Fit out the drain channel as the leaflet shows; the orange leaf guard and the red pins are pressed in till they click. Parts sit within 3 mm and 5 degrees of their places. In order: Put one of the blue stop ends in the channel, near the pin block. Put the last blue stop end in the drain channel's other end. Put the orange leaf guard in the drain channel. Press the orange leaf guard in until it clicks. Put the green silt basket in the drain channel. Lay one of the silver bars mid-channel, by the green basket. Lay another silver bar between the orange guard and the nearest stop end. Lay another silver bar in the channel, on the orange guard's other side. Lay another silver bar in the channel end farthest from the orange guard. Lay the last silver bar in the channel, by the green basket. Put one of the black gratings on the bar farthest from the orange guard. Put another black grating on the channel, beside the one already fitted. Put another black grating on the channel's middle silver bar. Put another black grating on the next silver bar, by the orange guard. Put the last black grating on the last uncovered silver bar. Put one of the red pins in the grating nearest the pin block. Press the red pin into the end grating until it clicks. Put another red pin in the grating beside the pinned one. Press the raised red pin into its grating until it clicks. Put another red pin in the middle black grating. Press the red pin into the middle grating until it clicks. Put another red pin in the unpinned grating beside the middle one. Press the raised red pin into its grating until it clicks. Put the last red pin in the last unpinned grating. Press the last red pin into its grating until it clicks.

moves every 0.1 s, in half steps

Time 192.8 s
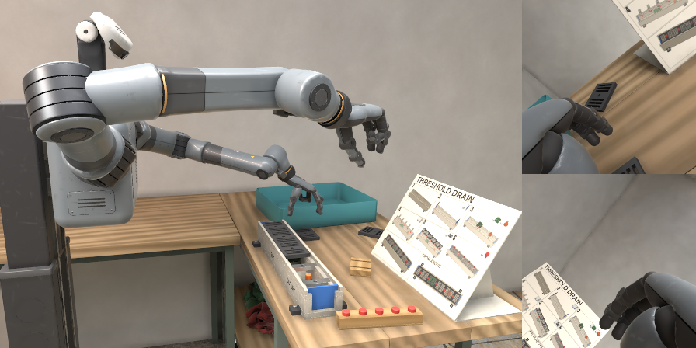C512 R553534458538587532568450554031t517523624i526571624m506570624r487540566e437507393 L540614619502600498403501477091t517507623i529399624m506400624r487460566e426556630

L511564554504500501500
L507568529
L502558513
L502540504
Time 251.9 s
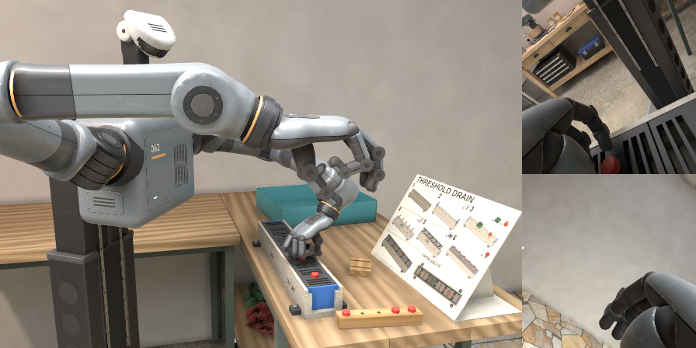C512 R531534387549587508586450512031t517523624i526571624m506570624r487540566e399506391 L530620526497600499588503547018t517477608i526430609m506456574r487459566e507553605

L498486499
L500474500
L507476504501500498500
L515484505
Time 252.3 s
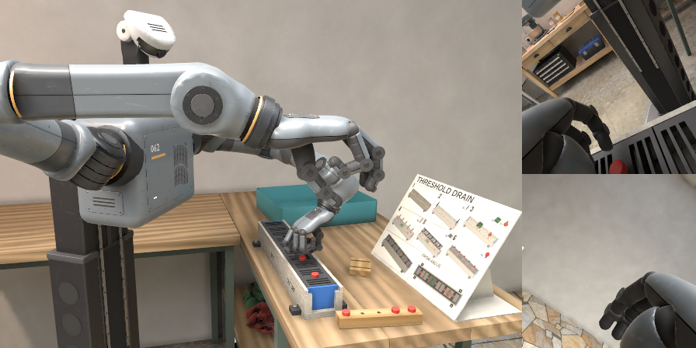C512 R531534387549587508586450512031t517523624i526571624m506570624r487540566e399506391 L531615527498600500588502547018t517477608i526430609m506456574r487459566e507551606

L522492505500500497500
L525500505501500496500
L519506503
L512512502
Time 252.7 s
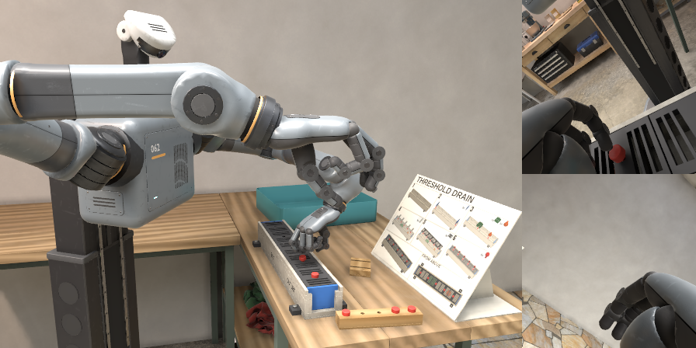C512 R531534387549587508586450512031t517523624i526571624m506570624r487540566e399506391 L536616527500600500588500547018t517477608i526430609m506456574r487459566e508551605

L504516501
L499518502
L499516502
L502518501
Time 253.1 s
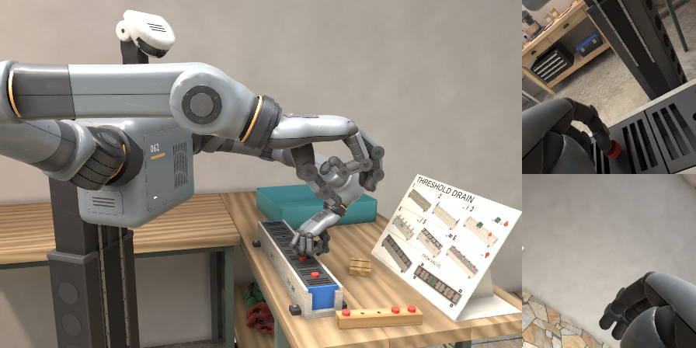C512 R531534387549587508586450512031t517523624i526571624m506570624r487540566e399506391 L536618528500600500588500547017t517477608i526432607m506456574r487459566e508553604

L502522501
L502526501i500497504
L503532503
L505534504i500496506
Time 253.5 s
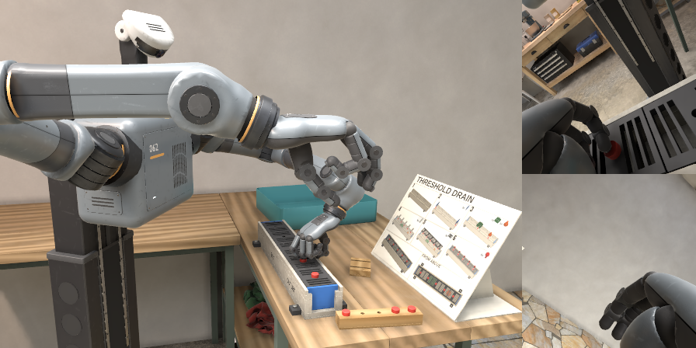C512 R530534387549587508586450512031t517523624i526571624m506570624r487540566e399506391 L535620527499600500588501547016t517477608i526433605m506456574r487459566e508554603

L503528503i500495506
Li500494507
Li500493508
Li501492509
L506524502i501491509
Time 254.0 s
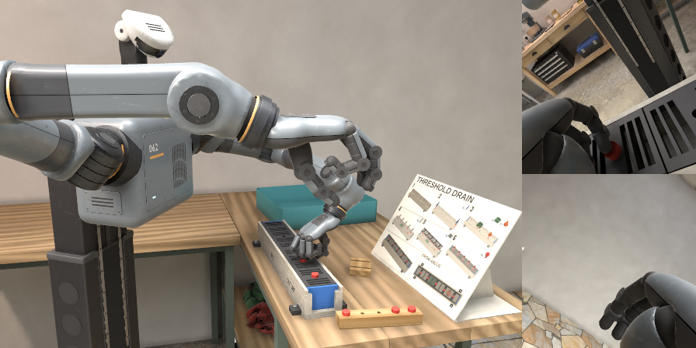C512 R530533387549587508586450512031t517523624i526571624m506570624r487540566e399506391 L535620527499600500588501547016t517477608i526434606m506456574r487459566e508554603

L505518504i501490509
L503508503i501490509
L502500501i501490508
L500492500i501490506
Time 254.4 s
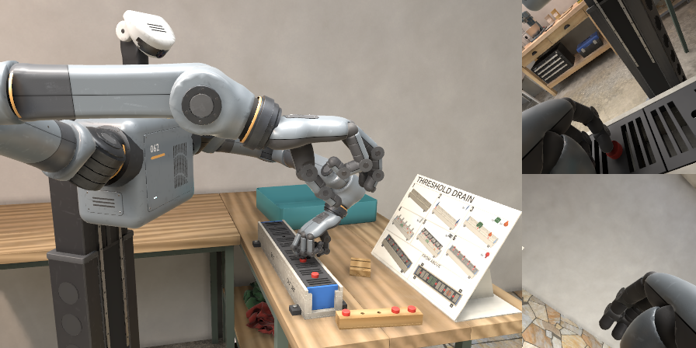C512 R531534387549587508586450512031t517523624i526571624m506570624r487540566e399506391 L536619528499600500588501547017t517477608i526431611m506456574r487459566e508553604

L498472499i501490504
L504454493500494497500t501499500i501494502
L535458465500472497500i500505497e514486486
L566480435500450500500t500499500i499508495e527498465
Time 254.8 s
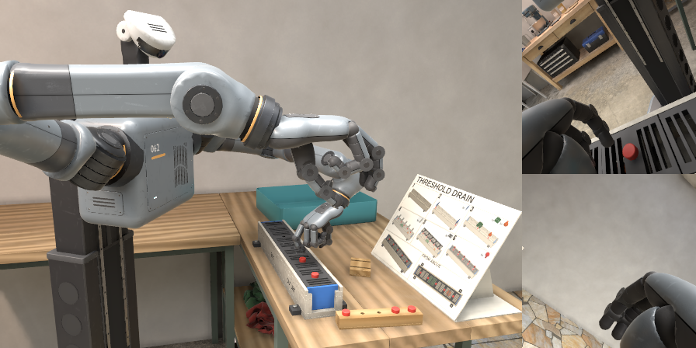C512 R531533387549587508586450512031t517523624i526571624m506570624r487540566e399506391 L539611524500600500583500555020t517476608i526424614m506456574r487459566e509551603

L586504418499438502500i500507495
L592522410497434500500
L591528409497432500500
L589528411498432499500
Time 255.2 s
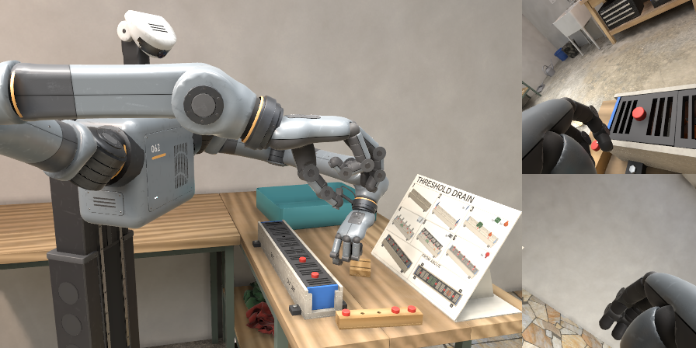C512 R531534387549587507586450512031t517523624i526571624m506570624r487540566e398506391 L559615506499600500548501588016t517476608i526431609m506456574r487459566e516555591

L589528411498432499500i500501500
L588530412497434497500e520516430
L576534423497442497500e516510435
L563538438497454497500
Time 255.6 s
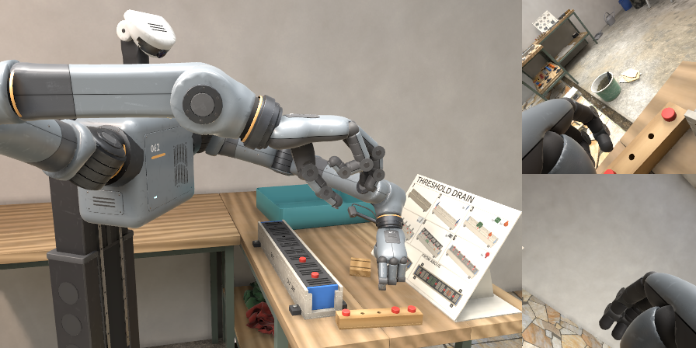C512 R531534387549587507586450512031t517523624i526571624m506570624r487540566e398506391 L577621488499600499502501600015t517476608i526432609m506456574r487459566e520559575

L538540461498472499500
L516536485500486497500
L504524498
hold
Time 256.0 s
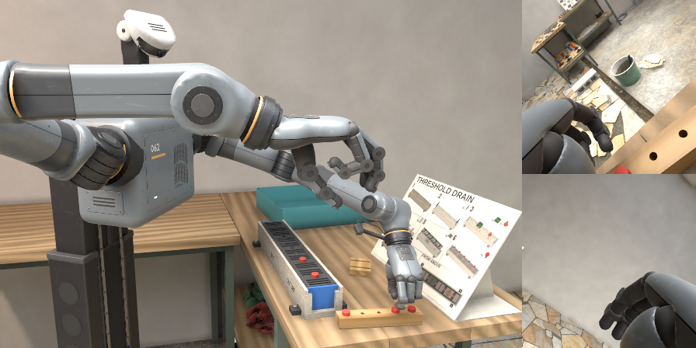C512 R531534387549587508586450512031t517523624i526571624m506570624r487540566e398506391 L582628482500600499489501599015t517476608i526432609m506456574r487459566e521562568

L500502500
hold
hold
L500504500
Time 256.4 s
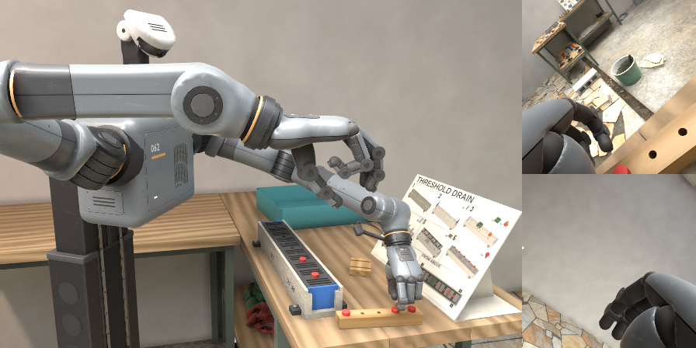C512 R531534387549587508586450512031t517523624i526571624m506570624r487540566e399506391 L583628482501600498489502599015t517476608i526432609m506456574r487459566e521562568

L502508501
L502510501499500502500
L500508500
L500510500
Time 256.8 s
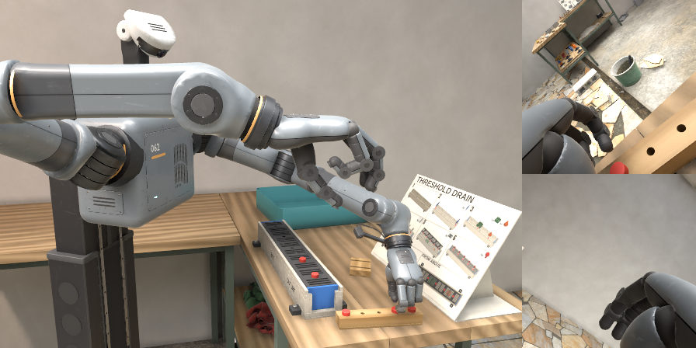C512 R531534387549587508586450512031t517523624i526571624m506570624r487540566e399506391 L583630483500600498489502599015t517476608i526432609m506456574r487459566e520563568

L500510500498500499500
L500510500
L500508500
L500510500
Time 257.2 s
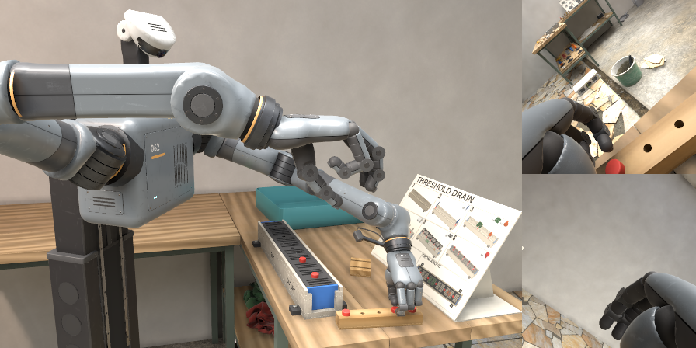C512 R531534387549587508586450512031t517523624i526571624m506570624r487540566e399506391 L583632483500600497489503599015t517476608i526432609m506456574r487459566e520564567

L500510500
L500510500
L500510500
L500500500
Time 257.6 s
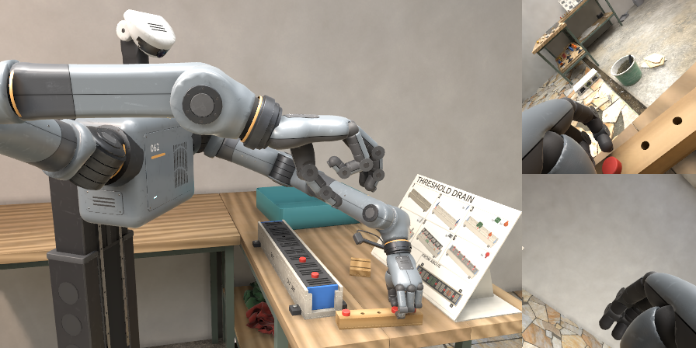C512 R531534387549587508586450512031t517523624i526571624m506570624r487540566e399506391 L583634483501600497489503599015t517476607i526432609m506456574r487459566e520565566

L500498500
hold
hold
hold
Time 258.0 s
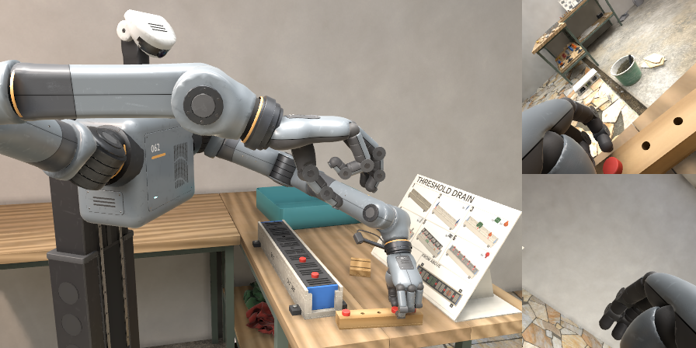C512 R531534387549587508586450512031t517523624i526571624m506570624r487540566e399506391 L583634482500600497489503599016t517476608i526432609m506456574r487459566e520565567

hold
L499500502
L497500503t500498500i499503500
Lt500495500i499505500
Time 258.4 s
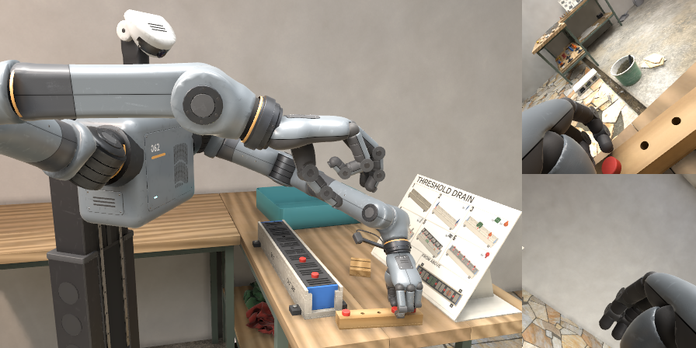C512 R531534387549587508586450512031t517523624i526571624m506570624r487540566e399506391 L583634483500600497489503599014t517475608i526433609m506456574r487459566e520565567

Li499505500
Li499505500
Lt500498500i499505500
Li499505500
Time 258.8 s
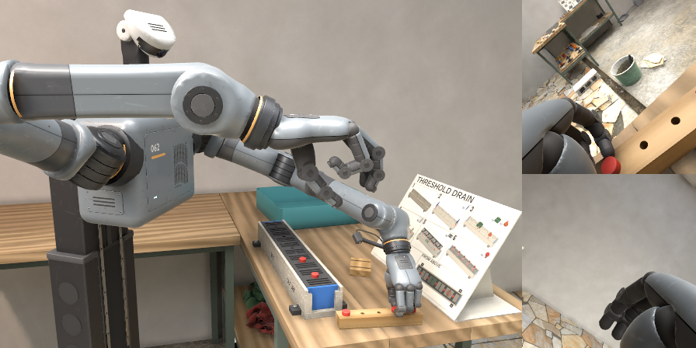C512 R531534387549587508586450512031t517523624i526571624m506570624r487540566e399506391 L583634483500600497489503599007t517471608i525439609m506456574r487459566e520565567

Lt500498500i499506500
Lt501500499i500502498
Lt501498498i500503497m500500497r500500497
Lt501497498
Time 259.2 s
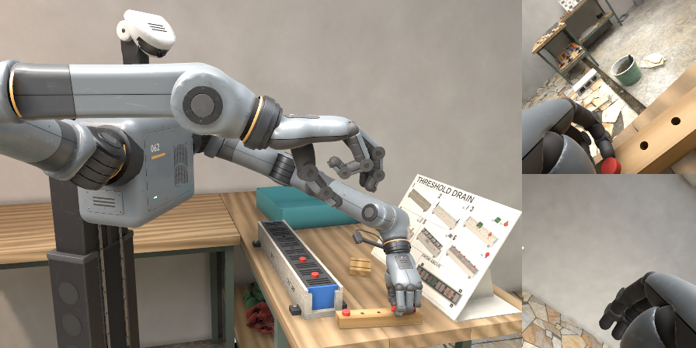C512 R531534387549587508586450512031t517523624i526571624m506570624r487540566e399506391 L583634483500600497489503599006t517471607i525441609m506456573r487459565e520565567

L500498500t501495498i500504498m500500497r500500497
L500486500t500496499m500500497r500500497
L500474500m500500497r500500497
L499464502i500505498m500500497r500500497
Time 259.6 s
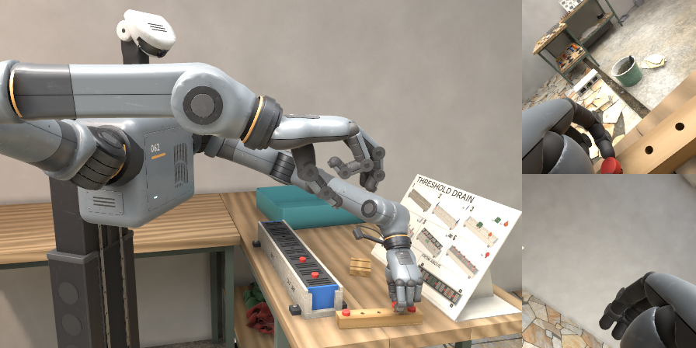C512 R531534387549587508586450512031t517523624i526571624m506570624r487540566e399506391 L583630483500600497489503599005t517470607i525441609m506456569r487459561e520564568

L496454505500502500500
L482438521500510500500m500500497r500499497
L462430544500522500500
L441446573502536501500
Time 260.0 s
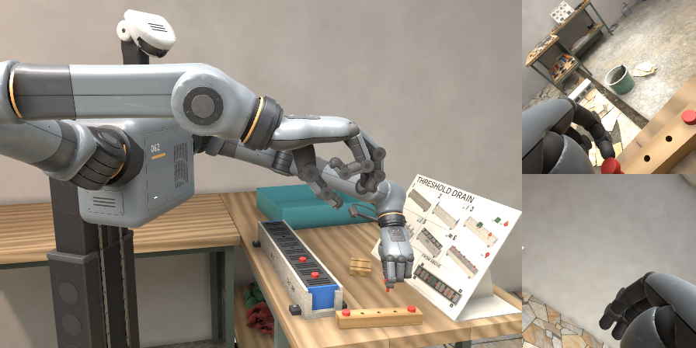C512 R531534387549587508586450512031t517523624i526571624m506570624r487540566e399506391 L577617489501600497500503600005t517470607i525441609m506456566r487458558e520559577

L424470593502546501500m500499498r500499498e476478587
L416484599500550500500e469480586
L416486599500552503500e464478580
L414484601500552503500
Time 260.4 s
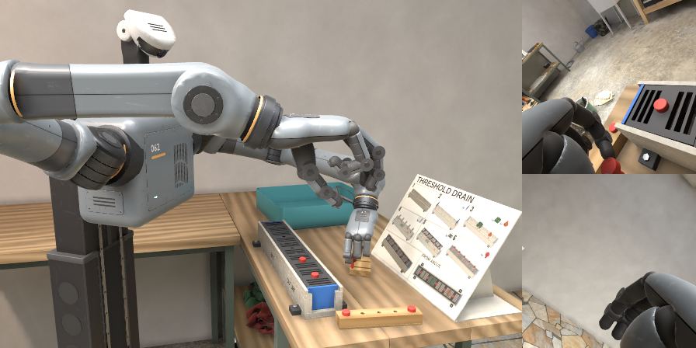C512 R531534387549587508586450512031t517523624i526571624m506570624r487540566e399506391 L559612511500600497537503593006t517470607i525441609m506455564r486458556e513554596

L414484601502552501500
L413484599502552501500
L413484599500552503500
L416486599502552504500
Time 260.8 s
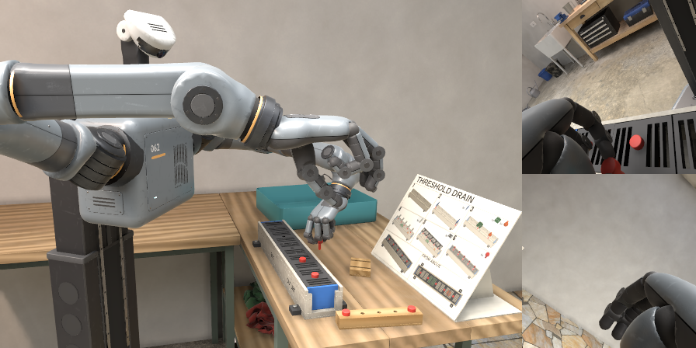C512 R531534387549587508586450512031t517523624i526571624m506570624r487540566e399506391 L540609532499600497569502573006t517470607i525441609m506455564r486458556e503547611

L418488596502550504500e455446546
L426498587502544501500e456448539
L442512569502536501500
L466526540500522503500
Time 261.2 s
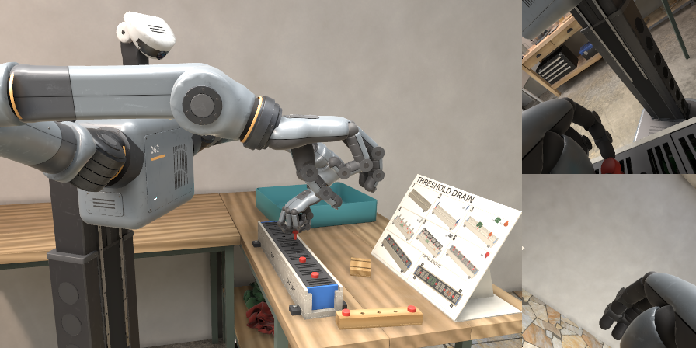C512 R531534387549587508586450512031t517523624i526571624m506570624r487540566e399507391 L525609549499600498587502549006t517470607i525441609m506455564r486458556e493538620

L487534515500508503500
L497524503
L500508500
hold
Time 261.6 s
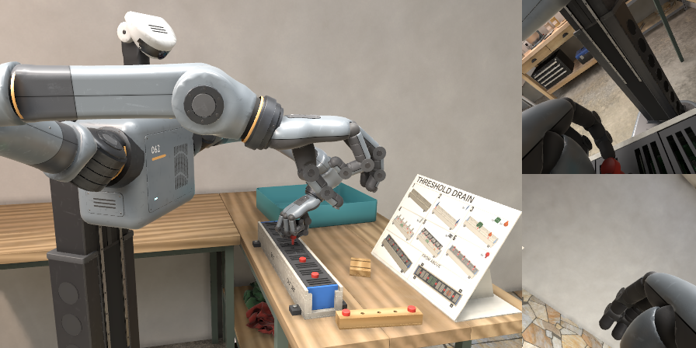C512 R531534387549587508586450512031t517523624i526571624m506570624r487540566e399507391 L525613550498600499588503548006t517470607i525441609m506455564r486458556e493539620

hold
Lt502495498i500506497
L500504503t502492497i499509495
L499508504t502491497m500500499
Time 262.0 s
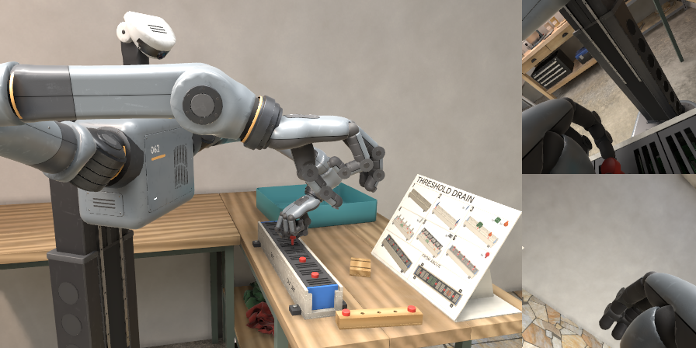C512 R531534387549587508586450512031t517523624i526571624m506570624r487540566e399507391 L525614550498600499588503548006t517470607i525441609m506455564r486458556e493539620

L497510503t502490497i499510495
L499510502
L500508500
L500506500
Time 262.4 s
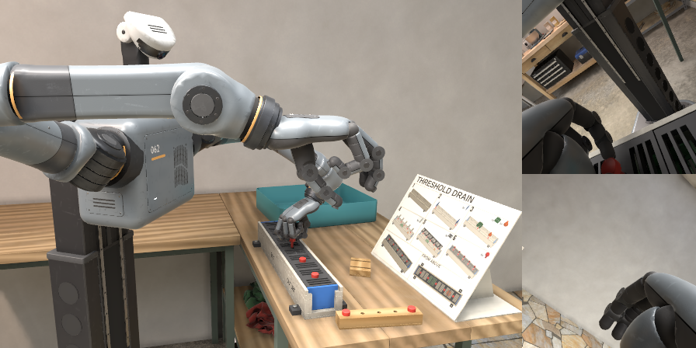C512 R531534387549587508586450512031t517523624i526571624m506570624r487540566e399507391 L524616550498600499588503548005t517470608i525441609m506455563r486458556e493540620

L500506500
L500506500
L498508499
L498510499
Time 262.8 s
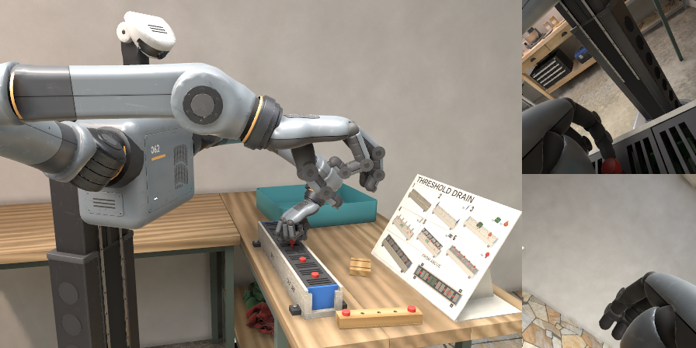C512 R531534387549587508586450512031t517523624i526571624m506570624r487540566e399507391 L524618550498600499588503548005t517470608i525441609m506455563r486458556e493541620

L500510500
L502512501
L500500500
L499494502
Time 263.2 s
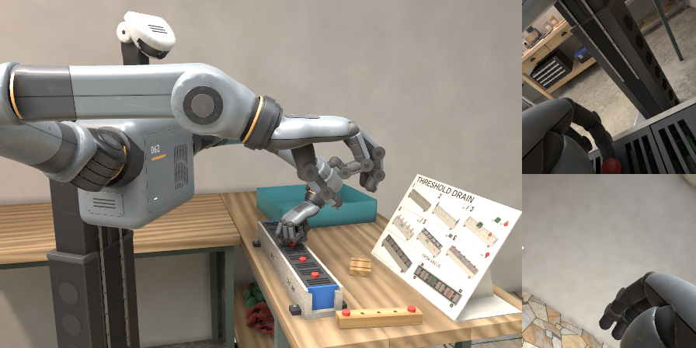C512 R531534387549587508586450512031t517523624i526571624m506570624r487540566e399507391 L524618550498600499588503548005t517470608i525441610m506455563r486458556e493542620

hold
hold
hold
hold
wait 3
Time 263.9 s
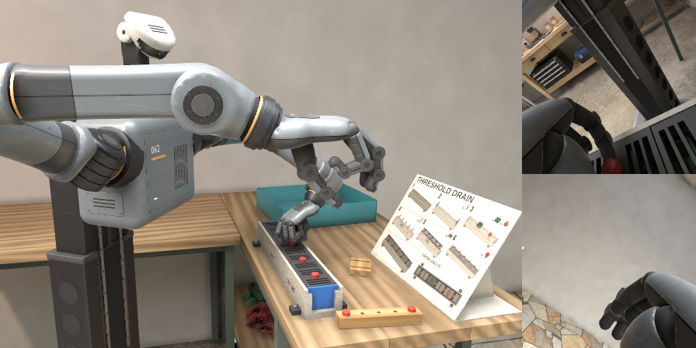C512 R531534387549587508586450512031t517523624i526571624m506570624r487540566e399507391 L524618550498600499588503548005t517470608i525441610m506455563r486458556e493541620

hold
hold
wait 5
L500504500
L500510500
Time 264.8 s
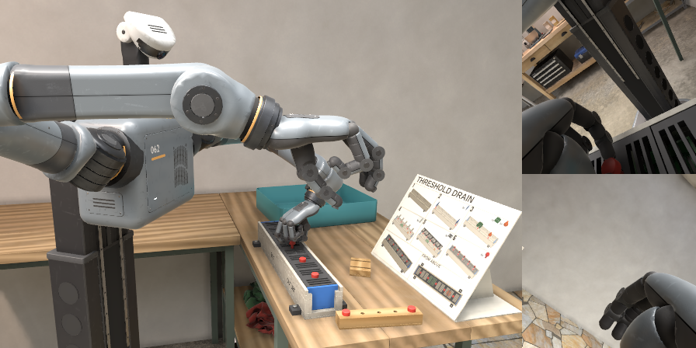C512 R531534387549587508586450512031t517523624i526571624m506570624r487540566e399507391 L524618550498600499588503548005t516470608i525441610m506455563r486458556e493541620

L499512502
L499514502
L500512500
L500512500
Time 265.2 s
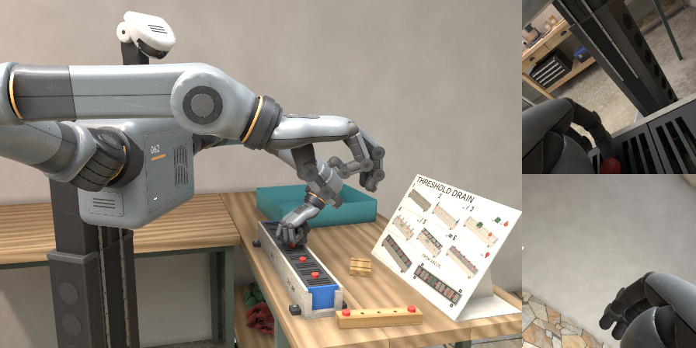C512 R531534387549587508586450512031t517523624i526571624m506570624r487540566e399507391 L524620550498600499588502548005t516470608i525441610m506455563r486458556e493542619

L500514500
L500514500
L502514501
L502500501
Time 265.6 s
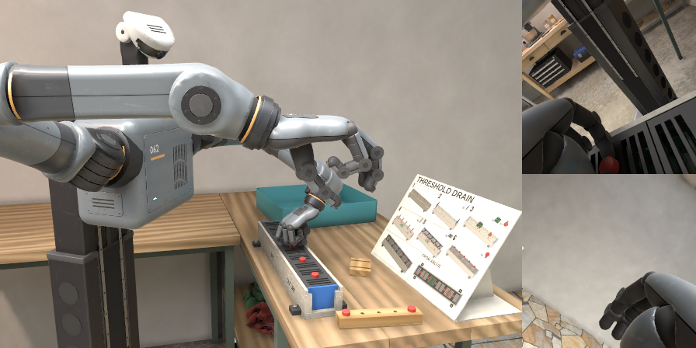C512 R531534387549587508586450512031t517523624i526571624m506570624r487540566e399507391 L524621550498600499588502548004t516469606i525442608m506455563r486458556e493543619

hold
hold
hold
hold
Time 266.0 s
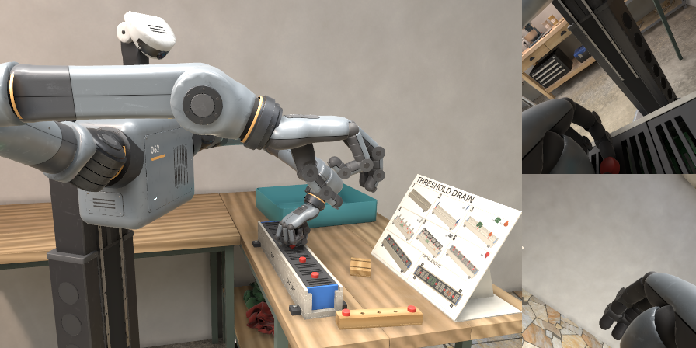C512 R531534387549587508586450512031t517523624i526571624m506570624r487540566e399507391 L524621550498600499588503548004t516469607i525442609m506455563r486458556e493543619

hold
Lt502495498i500505497
L500498500t500499500i500501500
L502498501t500501500i500499500
L503498503t500502500i500499500
Lt500502500i500498500
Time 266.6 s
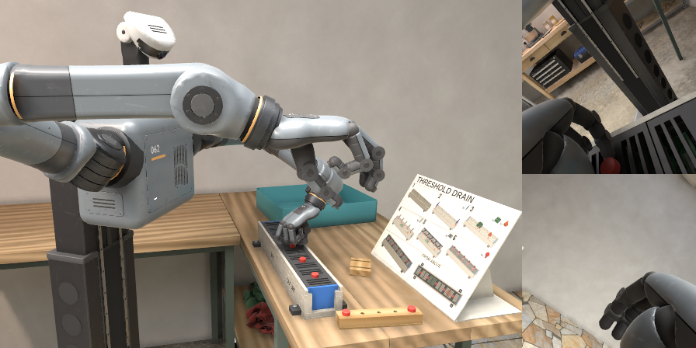C512 R531534387549587508586450512031t517523624i526571624m506570624r487540566e399507391 L525620551498600499588503548007t516471607i525440609m506455563r486458556e493543619

Lt500503500i500498500
Lt501507500i501490499m500501504r500501503
Lm500500506r500501505
Lt501503501m500500506r500501505
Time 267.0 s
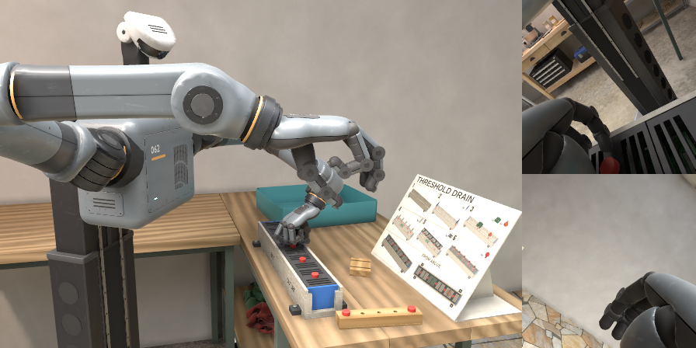C512 R531534387549587508586450512031t517523624i526571624m506570624r487540566e399507391 L525620551498600499588503548018t516478607i526431609m506456568r487459560e493543619

Li500498500m500500506r500501506
Lt501499500m500500505r500501505
L500498500m500500504r500501504
hold
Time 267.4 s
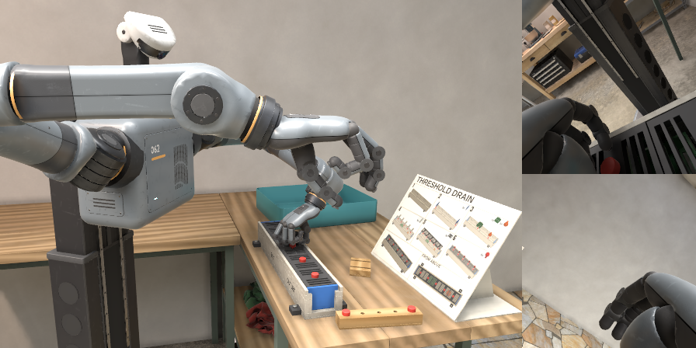C512 R531534387549587508586450512031t517523624i526571624m506570624r487540566e399507391 L525620551498600499588503548018t517477607i526430609m506456574r487460566e493543619

Lr500500501
Lm500500501
hold
L500498500
L500486500
L502476501
L507476504
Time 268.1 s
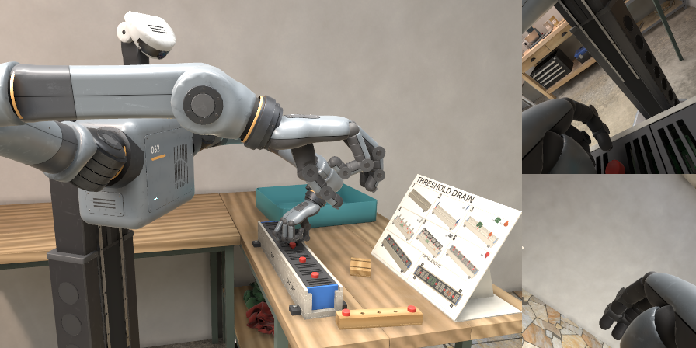C512 R531534387549587508586450512031t517523624i526571624m506570624r487540566e399507391 L525617551498600499588503548018t517477607i526430609m506456575r487460566e493541620

L516482503501500498500
L523492504503500497500
L525500505
L517506504501500498500
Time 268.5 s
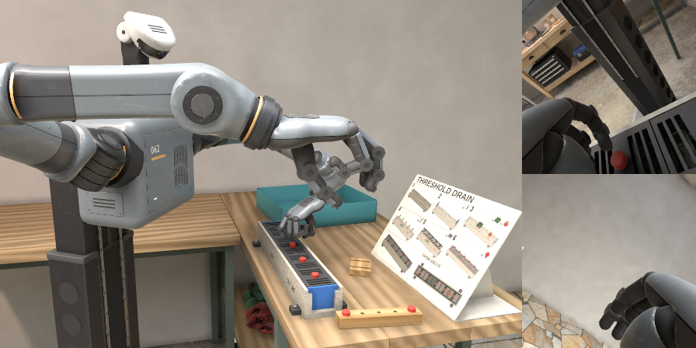C512 R531534387549587508586450512031t517523624i526571624m506570624r487540566e399507391 L529615552499600500588501548018t517477607i526430609m506456575r487460566e494541619

L512512502
L506516500
L500516500
L500516500
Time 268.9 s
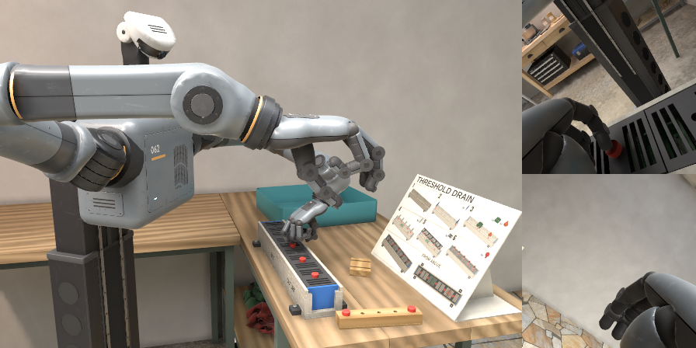C512 R531534387549587508586450512031t517523624i526571624m506570624r487540566e399507391 L531618552499600500588500548017t517477607i526430608m506456575r487460566e495544618

L500518500
L500522500
L502526501i500499503
L503526503
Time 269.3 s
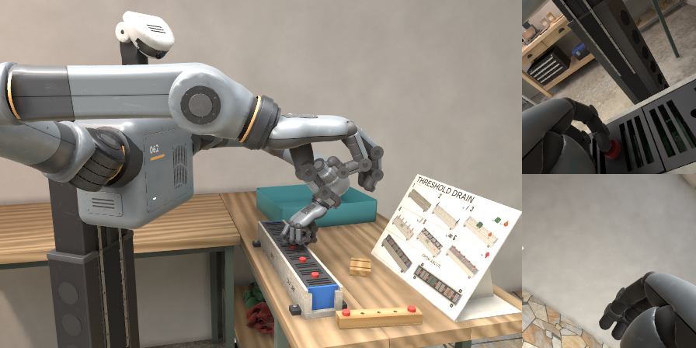C512 R530534387549587508586450512031t517523624i526571624m506570624r487540566e399507391 L530620552499600500588501547017t517477607i526432606m506456575r487460566e495545618

L503528503i500498505
L505528504500500497500i500497506
Li500496507
Li500495508
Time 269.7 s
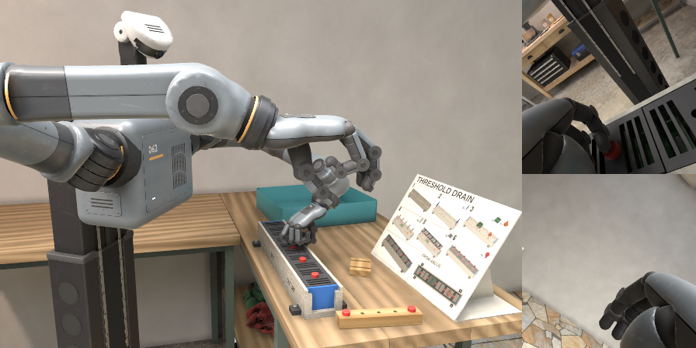C512 R530534387549587508586450512031t517523624i526571624m506570624r487540566e399507391 L530620551499600500588501547016t517477607i526433605m506456575r487460566e495546618

Li500494509
Li501493509
L505518504i501493509
L505510504i501492509
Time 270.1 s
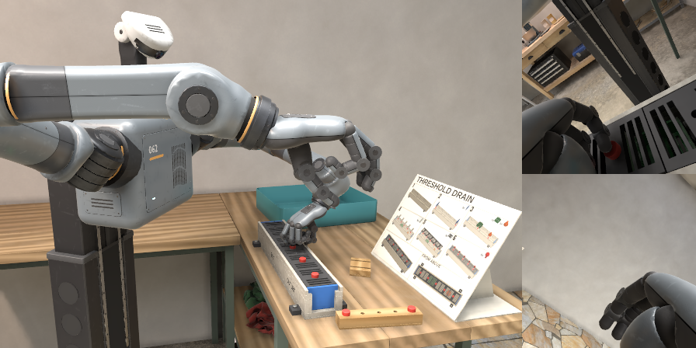C512 R530534387549587508586450512031t517523624i526571624m506570624r487540566e399507391 L530620552499600500588501547016t517477607i526433607m506456575r487460566e495545618

L505502504i501491508
L503492503
L500474500
L504456493501496498500t500499500i501495502
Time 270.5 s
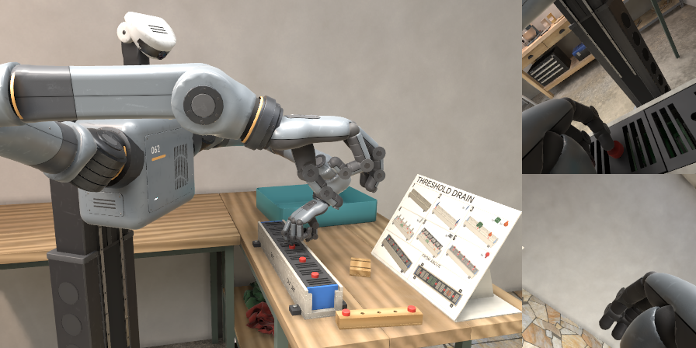C512 R531534387549587508586450512031t517523624i526571624m506570624r487540566e399507391 L531616552499600500588501547020t517477607i526425615m506456575r487460566e495543618

L531456463501482498500i500504496
L560470433498466499500i500506494e537520469
L578494414497458500500i500506495e549532455
L586512408499454502500
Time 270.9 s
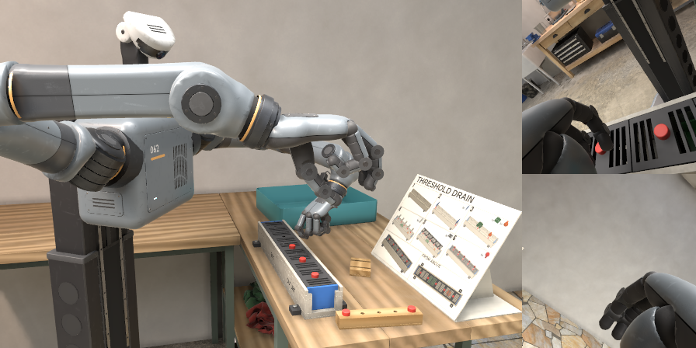C512 R531533387549587507586450512031t517523624i526571624m506570624r487540566e398507391 L542610539500600499576501565017t518476607i526430610m506456575r487460566e502546612

L586520405499452502500
L583520405498452499500
L583520405498452499500
L583520405498452499500
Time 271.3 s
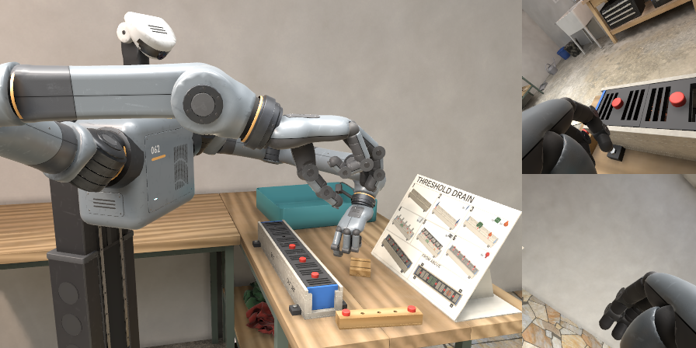C512 R531534387549587507586450512031t517523624i526571624m506570624r487540566e398507391 L561614519498600499548502588016t518476607i526431609m506456575r487460566e512555598

L584522404498452499500e536516423
L586522402500452497500
L586520405498452496500
L581522408497454497500
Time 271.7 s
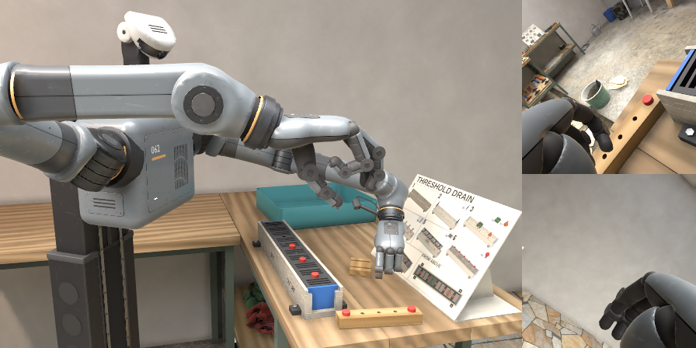C512 R531534387549587507586450512031t517523624i526571624m506570624r487540566e398507391 L580619498499600498514502599016t518476607i526431609m506456575r487460566e520559579

L572526419498460499500
L557532436500466497500
L535536462500480497500
L516536485500490497500
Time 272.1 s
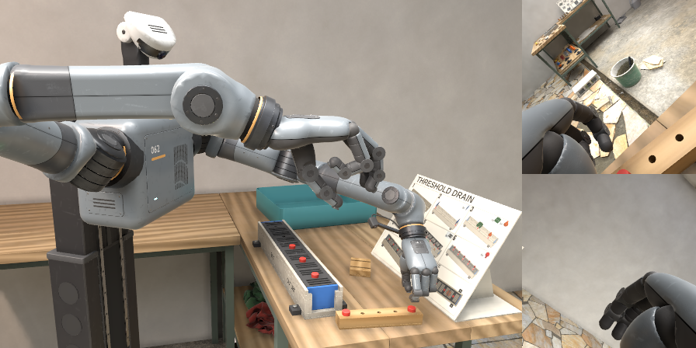C512 R531534387549587508586450512031t517523624i526571624m506570624r487540566e398507391 L592626484499600498490502600016t518476607i526431609m506456575r487460566e522561560

L507524498
hold
hold
hold
